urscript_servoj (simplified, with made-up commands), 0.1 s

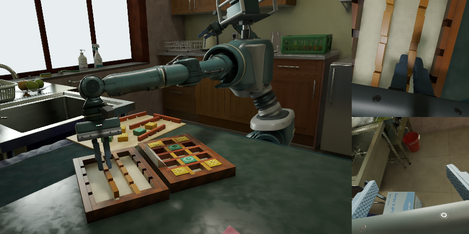R joints 91 84 -38 128 -91 83 43, 401 -318 351, 84 16 -51, 12 -99 -11, 110. L joints 48 97 -58 38 -99 87 90, 129 843 58, -28 20 -94, 56 83 1, 11. Torso joints 247. Base. Camera -389 1304 391, 51 -81 -30, -85 -52 -4
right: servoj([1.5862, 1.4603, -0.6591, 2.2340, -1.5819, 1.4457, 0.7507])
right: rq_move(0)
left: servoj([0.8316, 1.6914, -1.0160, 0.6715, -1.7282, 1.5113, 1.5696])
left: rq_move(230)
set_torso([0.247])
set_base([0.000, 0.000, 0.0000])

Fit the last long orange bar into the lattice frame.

left: servoj([0.8290, 1.6857, -1.0221, 0.6666, -1.7232, 1.5043, 1.5701])
left: rq_move(255)
set_base([0.000, 0.000, -0.0001])
